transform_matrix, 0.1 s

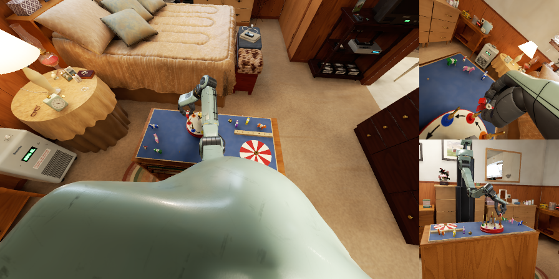R 565 369 921, 0 6 -100, -31 95 6, 11, tips 20 40 149, 31 69 150, 8 71 149, -14 52 68. Base. Head 21 62. Camera 70 24 1636, 45 17 -88, 37 -93 0
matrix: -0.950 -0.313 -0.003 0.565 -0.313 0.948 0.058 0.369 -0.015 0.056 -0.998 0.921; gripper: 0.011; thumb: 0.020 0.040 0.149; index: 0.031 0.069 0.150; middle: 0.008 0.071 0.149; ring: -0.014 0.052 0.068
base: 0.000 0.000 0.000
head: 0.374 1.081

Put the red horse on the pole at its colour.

matrix: -0.950 -0.313 -0.003 0.565 -0.313 0.948 0.058 0.370 -0.015 0.056 -0.998 0.903; gripper: 0.000; thumb: 0.021 0.051 0.145; index: 0.030 0.064 0.148; middle: 0.008 0.065 0.147
head: 0.372 1.081
